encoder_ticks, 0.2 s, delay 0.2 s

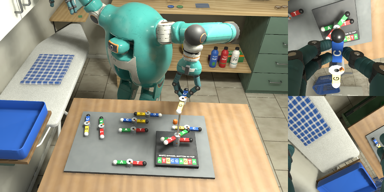R joints -9 147 64 89 -34 108 139, 313 -201 459, 0 0 -100, 0 100 0, 126, tips 0 -75 146, 12 74 147, -12 74 147. L joints 115 110 -83 96 -73 100 115, 384 508 300, 13 1 -99, -22 98 -2, 12, tips 0 17 145, 12 -13 147, -12 -12 147. Torso joints 468. Base. Camera 1139 822 949, -64 -43 -64, -56 83 0
1948,3716,2777,3064,1657,3277,3634,126,0,-75,146,12,74,147,-12,74,147,3355,3303,1101,3143,1219,3186,3354,12,0,17,145,12,-13,147,-12,-12,147,468,0,0,2048

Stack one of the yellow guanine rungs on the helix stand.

1948,3716,2777,3064,1657,3277,3634,126,0,-75,146,12,74,147,-12,74,147,3341,3311,1093,3161,1223,3159,3349,0,0,6,142,12,-4,144,-12,-3,143,468,0,0,2048
